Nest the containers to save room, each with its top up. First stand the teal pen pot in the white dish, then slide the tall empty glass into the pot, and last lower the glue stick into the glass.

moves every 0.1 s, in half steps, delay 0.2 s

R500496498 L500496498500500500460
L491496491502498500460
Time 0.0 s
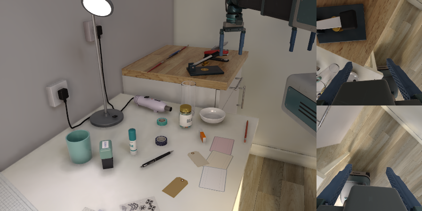C526 R667581554500600501600500510080e669518527 L583581543500600499599500510080e585518519

L473496479502494502460
L451496461504490502500
L433496445508488501460
L418494435510484501469
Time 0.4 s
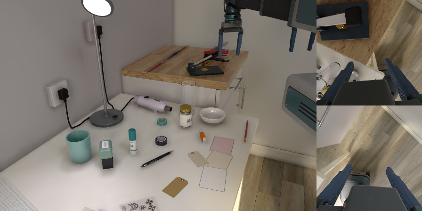C526 R667581554500600500600500510080e669518527 L579581541500600500599500513066e583518516

L413494432510482503500
L411494430508482503500
L409494428508482503500
L409494430508482503500
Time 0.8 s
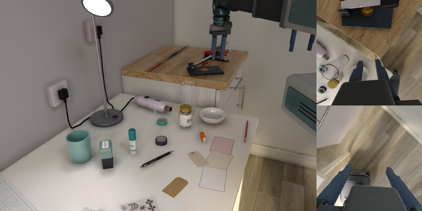C526 R667581554500600500600500510080e669518527 L563581528498600507597500524028e570518501

L409494430509482505500
L409494430509484505500
L411492430509484505500
L409492428509482505500
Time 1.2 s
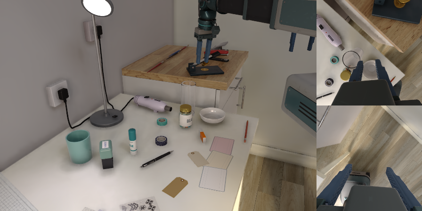C526 R667581554500600500600500510080e669518527 L544581514495599513593500536028e556518485

L409492428507482505500
L409492428507482505500
L411492428506482503500
L411492428506482503500
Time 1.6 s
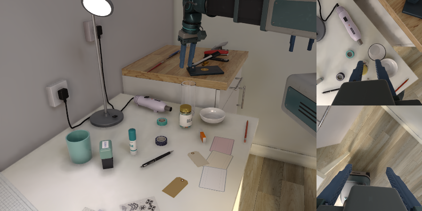C526 R666581554500600500600500510080e669518527 L524580500490598518588500547028e544518469

L409492428505482505500
L409494428505482505500
L411494428504482504500
L411494428502482504500
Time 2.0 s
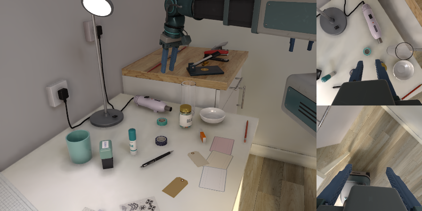C526 R666581554500600500600500510080e669518528 L505579486485597520581500558028e531518454

L409494428502482504500
L409494426502482504500
L411494426502482504500
L413494428502482504500
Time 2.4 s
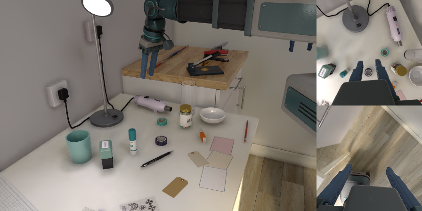C526 R666581554500600500600500510080e669518528 L486579471481596521573499568028e517518442

L411494428500482504500
L411494426500482504500
L411494428500482502500
L411494426500482502500
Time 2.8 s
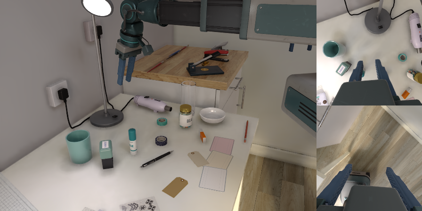C526 R666581554500600500600500510080e669518528 L467578457477595519564500577028e504518431

L411496428500482502500
L413494426500482502500
L413494426500482502500
L417494429500482502500
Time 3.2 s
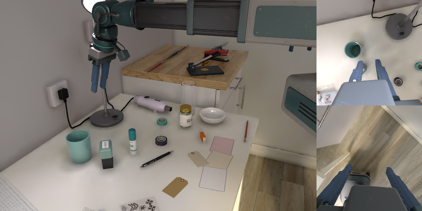C526 R666581554500600500600500510080e669518528 L448578442473595517553500585028e489518421

L426494438500484502500
L442494450500488502500
L460494464500492502500
L475494477500494502500
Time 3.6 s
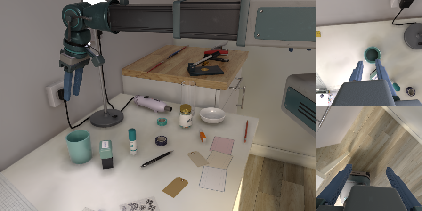C526 R666581554500600500600500510080e669518528 L431578429470595514543500590028e474518411

hold
hold
hold
hold
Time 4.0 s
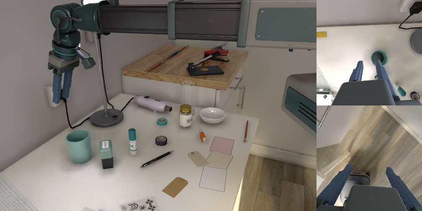C526 R666581554500600500600500510080e669518528 L426578425469594513540500592028e469518408

L502496498
R502500498 L502500498
R502512498e500514500 L502510498e500514500
R502526498e500528500 L502524498e500528500
R502540498e500540500 L502540498e498540500
R502552498e500546500 L502550498e494546501
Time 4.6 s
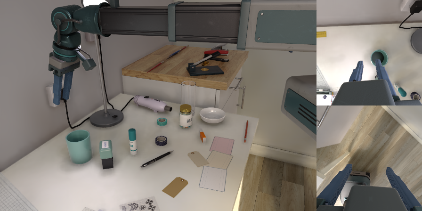C526 R666583554500600500600500510080e669519528 L426579425469594513540500592028e469519408

R502558498e500548500 L502558498e492548503
R502558500e500546500 L502556498e494546503
R502558500e500546500 L504554498e496546502
R504556498e500546500 L504552498e500546500
